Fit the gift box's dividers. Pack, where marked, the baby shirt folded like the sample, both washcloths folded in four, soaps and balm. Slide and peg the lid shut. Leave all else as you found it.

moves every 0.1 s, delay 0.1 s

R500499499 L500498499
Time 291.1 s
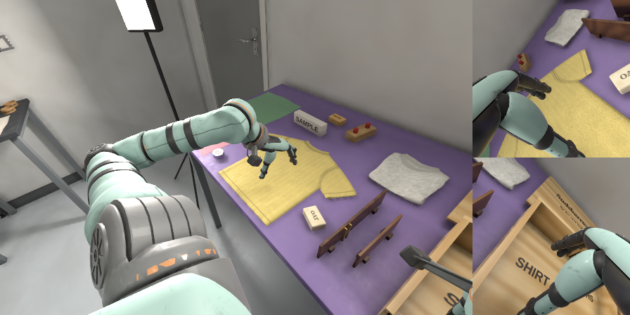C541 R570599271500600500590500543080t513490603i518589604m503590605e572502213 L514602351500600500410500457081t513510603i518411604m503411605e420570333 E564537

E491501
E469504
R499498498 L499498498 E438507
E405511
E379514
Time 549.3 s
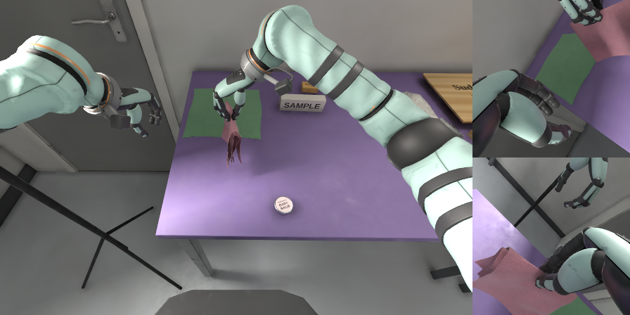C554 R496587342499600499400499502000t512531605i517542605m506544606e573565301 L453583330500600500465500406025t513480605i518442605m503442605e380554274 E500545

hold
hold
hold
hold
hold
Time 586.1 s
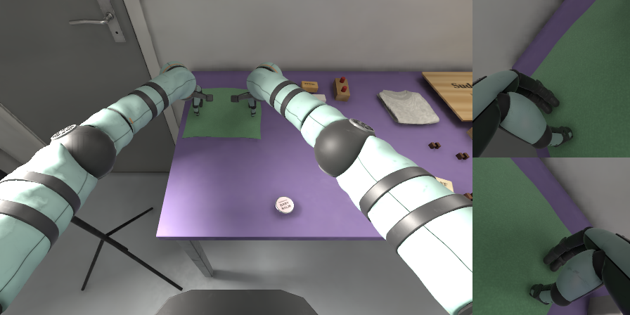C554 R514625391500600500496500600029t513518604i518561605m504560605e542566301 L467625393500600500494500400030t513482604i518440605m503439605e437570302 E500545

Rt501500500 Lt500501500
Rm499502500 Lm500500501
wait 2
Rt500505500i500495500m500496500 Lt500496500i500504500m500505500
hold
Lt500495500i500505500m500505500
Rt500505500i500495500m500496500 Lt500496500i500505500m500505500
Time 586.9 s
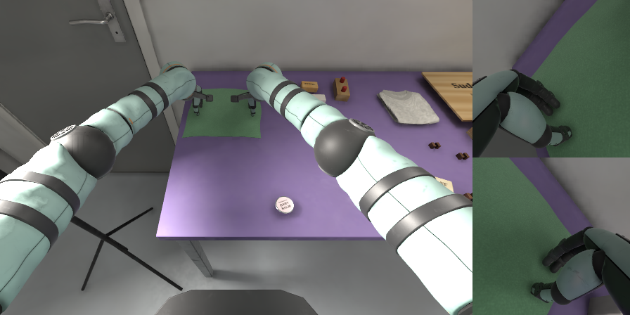C554 R513625391500600500496500600023t512521604i518556605m503557605e542566301 L467625393500600501494501400023t512479604i518443605m503444605e437570302 E500545

Ri500495500m500496500 Lt500496500i500505500m500505500
R502502497t500504500i500495500m500496500 Lt500496500i500505500m500505500
Rt500504500i500495500m500496500 Lt500496500i500505500m500505500
Rt500505500i500495500m500496500 Lt500496500i500505500m500505500
R501501497t500505500i500495500m500496500 Lt500495500i500505500m500505500
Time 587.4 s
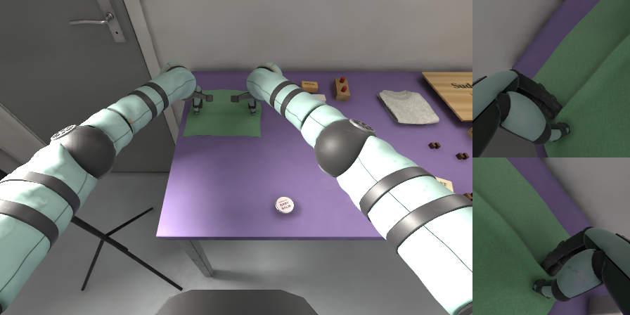C554 R514625391500600500496500600012t512526605i518550605m503551605e543566301 L467625393500600500494500400012t512475605i518451605m503451605e437570302 E500545

Rt500505500i500494500m500496500 Lt500495500i500505500m500505500
R502502498t501505500i500494500m500496500 Lt500494500i500505500m500505500
Rt501505500i500494500m500496501 Lt500494500i500505500m500505500
Rt500505500i500494499m500495501 Lt500493500i500506499m500505500
Rt500506500i500494498m500495500 L500502499t500493500i500506499m500505500
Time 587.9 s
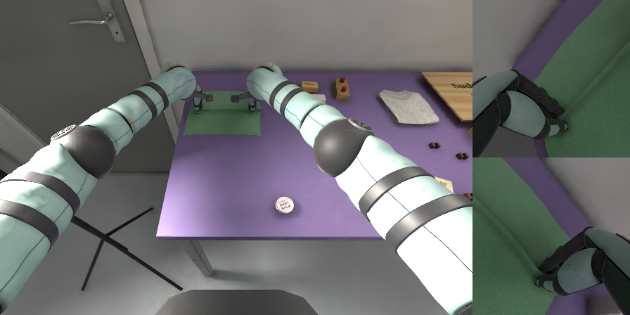C554 R514625391500600500496500600000t513531605i518543606m503545606e542566301 L467625393500600500494500400001t512471605i518456606m503458606e437570302 E500545

R502502497i500497499m500494500 L500502499t500493499m500504500
Rt500504499 Lt501486495i499509496m500504498
R502502497t501514495i499490496m501495497 Lt503475490i498515493m501508496
Rt502525489i497483492m501492495 Lt504467485i497520490m501511494
Rt504532484i496479489m501490494 L499501498t504467485
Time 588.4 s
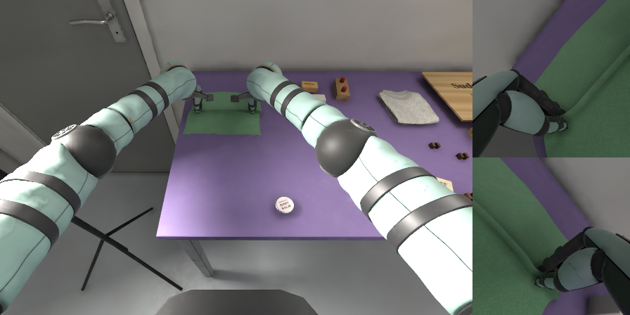C554 R514625391500600500496500600000t513532606i519542606m503542606e543567301 L467625393500600500494500400000t512469606i518459605m504460606e437570302 E500545

R501501498
hold
hold
R502502497 L500502499
hold
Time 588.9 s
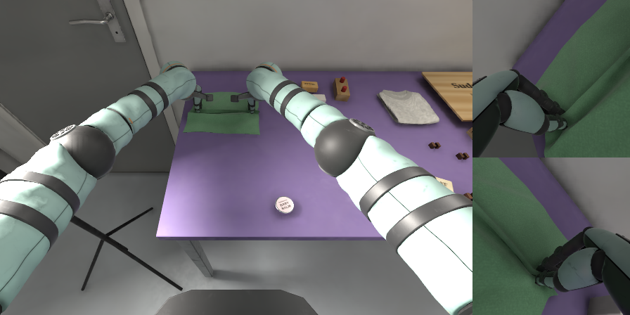C554 R513625391500600500496500600000t514533605i519542606m507542606e542566301 L467625393500600501494501400000t513469606i518459605m504460606e437570302 E500545

R502501497 L499502498
L499502498
hold
R502502497
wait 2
R502498497 L499498497
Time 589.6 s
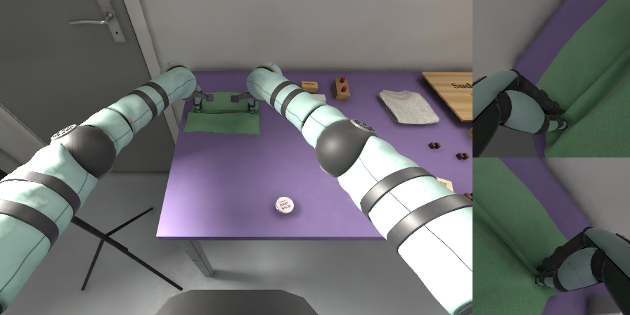C554 R513625391500600500496500600000t514533605i519542606m507542606e543567301 L467625393500600501494501400000t513469606i518459605m504460606e437570302 E500545

R502493496 L499493497
R502486495 L499486496
R502479494 L499479494
R502475492 L499476492
R502474491 L499475492499501500500
